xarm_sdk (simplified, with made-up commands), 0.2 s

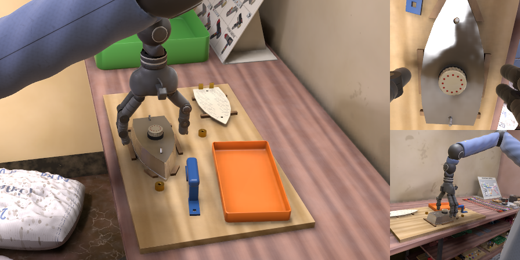R 598 -96 79, 0 1 -100, -99 14 0, 120, tips 0 -72 177, 15 71 178, -15 71 178. Base. Camera 220 -1218 830, 34 78 -53, 93 -38 3
arm.set_servo_cartesian([598.0, -96.1, 78.6, -179.9, 0.5, -97.9])
arm.set_gripper_position(672)
arm.move_thumb(0.0, -71.9, 176.6)
arm.move_index(15.2, 71.1, 177.9)
arm.move_middle(-15.2, 70.7, 178.4)
base.move(0.0, 0.0, 0.0)

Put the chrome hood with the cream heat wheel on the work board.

arm.set_servo_cartesian([598.0, -95.8, 64.9, -179.8, 0.5, -97.8])
arm.set_gripper_position(674)
arm.move_thumb(0.0, -72.2, 176.5)
arm.move_index(15.2, 71.2, 178.6)
arm.move_middle(-15.2, 70.7, 178.3)
base.move(-0.1, 0.0, 0.0)
